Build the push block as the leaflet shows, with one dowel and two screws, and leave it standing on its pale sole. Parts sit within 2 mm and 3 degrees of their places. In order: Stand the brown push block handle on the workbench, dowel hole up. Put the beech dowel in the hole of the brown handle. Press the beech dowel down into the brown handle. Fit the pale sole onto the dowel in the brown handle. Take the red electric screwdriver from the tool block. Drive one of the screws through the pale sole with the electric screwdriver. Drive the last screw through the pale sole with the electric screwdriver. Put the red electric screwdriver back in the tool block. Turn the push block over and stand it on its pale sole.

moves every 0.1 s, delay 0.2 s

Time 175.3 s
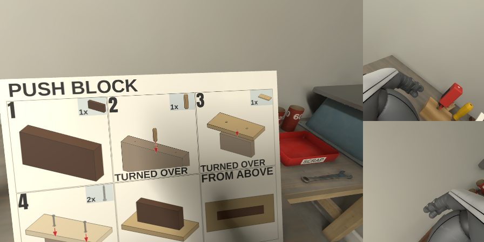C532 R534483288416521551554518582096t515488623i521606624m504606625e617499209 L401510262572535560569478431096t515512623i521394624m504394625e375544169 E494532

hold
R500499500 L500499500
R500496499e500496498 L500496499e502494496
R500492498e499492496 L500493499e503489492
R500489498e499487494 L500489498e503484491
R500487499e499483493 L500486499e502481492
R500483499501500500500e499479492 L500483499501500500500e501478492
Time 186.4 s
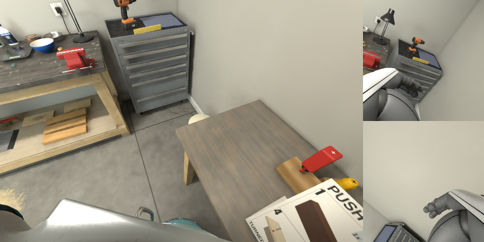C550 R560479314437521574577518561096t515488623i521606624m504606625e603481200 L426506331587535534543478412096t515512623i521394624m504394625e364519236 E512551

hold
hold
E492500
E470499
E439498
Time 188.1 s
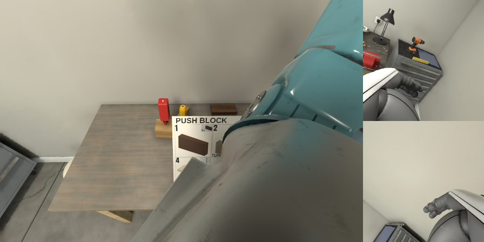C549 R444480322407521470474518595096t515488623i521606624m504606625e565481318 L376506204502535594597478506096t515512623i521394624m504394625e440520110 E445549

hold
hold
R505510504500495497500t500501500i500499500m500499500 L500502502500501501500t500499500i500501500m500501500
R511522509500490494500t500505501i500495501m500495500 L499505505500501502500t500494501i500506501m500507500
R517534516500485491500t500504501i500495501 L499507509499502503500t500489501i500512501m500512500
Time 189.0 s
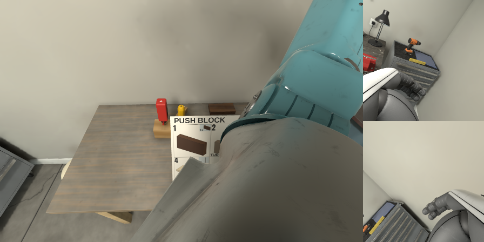C549 R451495327421533449454523586094t515493624i521601625m504603625e568498332 L376509207502536593599483504078t515500624i521408626m504406625e440520110 E445549

R528541520504489485500 L497514515499504507500t500497500i500501500
R531539521505494484500 L498514516498504507500t500496500i500502500
R533536522507499484500 L498515516498504507500t501480497i500513499m500509499
R535534522509505484500 L497514516499504507500t500501500i500502500m500502500
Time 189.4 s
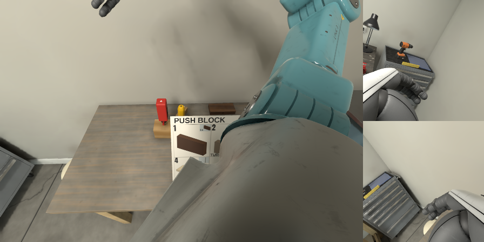C549 R464514334440549436444531577092t515493624i521601626m504601625e570519342 L375515212504538592600493498061t515489624i521415626m504412625e437521111 E445549

R536532522510508483500 L497514516499504507500i500499500m500502500
R537531523511510483500 L497515516498504507500
R537531524511510483500e495530501 L497515516498504507500
R537531524511510483500e498524498 L498514516499504507500
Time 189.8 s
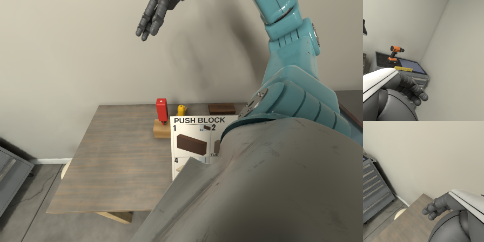C549 R477527343449566445454533582092t515493624i521601626m504601625e567537345 L374520219505541591600502493053t516485624i521419626m504416625e432522113 E445549

R536531525511509482500e505519495 L498514516499504507500
R535531525511509483500e511513491 L497514516499505508500
R534532526511508483500e514512489 L497514516498505508500
R533533526510507483500e517511487 L497515516498504507500
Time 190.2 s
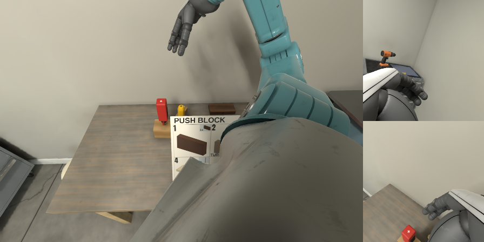C549 R495543355463585464475529593092t515493624i521601626m504601625e566549345 L373527226507543590598514486060t515490624i521416626m504416625e426525115 E445549

R532533527510506484500e518510485 L497514516499504507500
R531534528510506484500e518509484 L497514516499504507500
R531535528509505484500e518506484 L498515516498504507500
R530535528508504484500e522498483 L498515516498504507500
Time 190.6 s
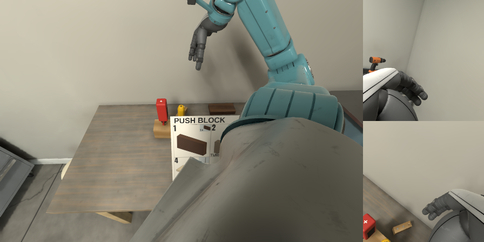C549 R508556364479595477489521597092t515494624i521601626m504601625e573555340 L372533232508546589595523480060t515490624i521416626m504416625e419529118 E445549

R529535528508504485500e519497484 L497514516499504507500
R529535528508504485500e513501487 L497514516499504507500
R529536528508503485500e509503489 L497515516498504507500
R529536528508503485500 L497515517498504507500
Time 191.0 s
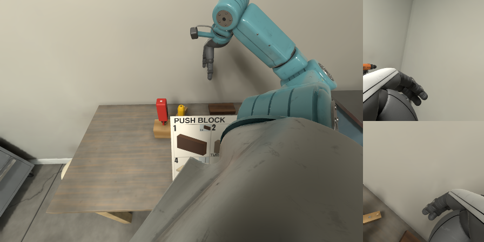C549 R523573378503599490500511599092t515494624i521601626m504601625e581556333 L371540240508549587590533473060t515490624i521416626m504416625e413535123 E445549

R528537528508503485500 L498514517499504507500
R528539527507502487500 L498514516499504507500
R527540526505501489500 L497514516499504508500
R525542525503500492500 L497514516498504508500
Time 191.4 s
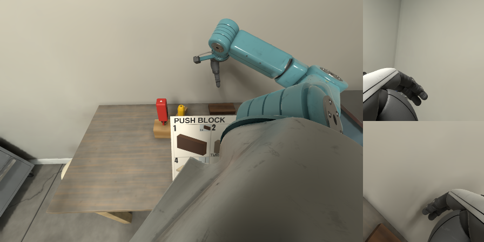C549 R535587388522598498505501600092t515494624i521601626m504601625e584557328 L370545246508551585585541467060t515490624i521416626m504416625e407541128 E445549

R523545524502498494500 L497514516498504507500
R522547522500496497500 L498514516499504507500
R521548520499495499500 L498514515499504507500
R520548518498495500500 L498512514499504506500
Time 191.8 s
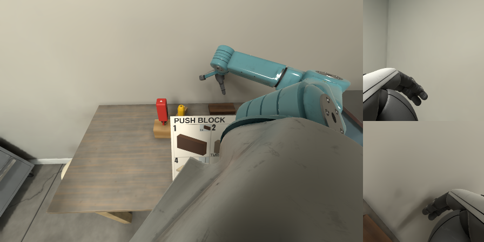C549 R548607400536593502504496600092t515494624i521601626m504601625e585558327 L369552253508554584577550460060t515490624i521416626m504416625e403547134 E445549

R518548516498495501500 L498510512499503505500
R513546512499496502500e493504506 L498509510499502504500
R508542508500498502500 L499508509499502504500
R505536507 L499506509499502503500
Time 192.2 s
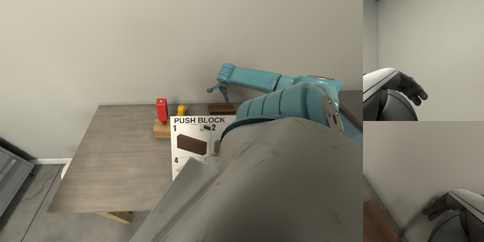C549 R557627407537593501497500600091t515494624i521601626m504598626e584560327 L368557259507556582571555456060t515490624i521416626m504416625e400551139 E445549

R503529507499500501500m500505499 L500505508499502502500
R500517506
Rm501508498 L500500503
Rm501509498
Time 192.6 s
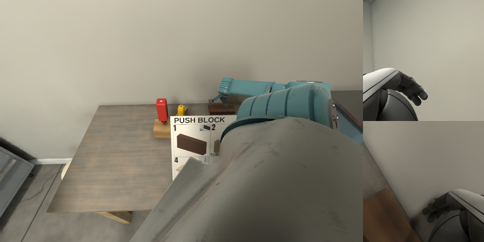C549 R560640408537593504495498600090t515494624i521601626m504595627e582564328 L368560262507557582567558453060t515490624i521416626m504416625e399553142 E445549

Rm501510497
R498501506m501510497
Rm502510497
Rm502510497
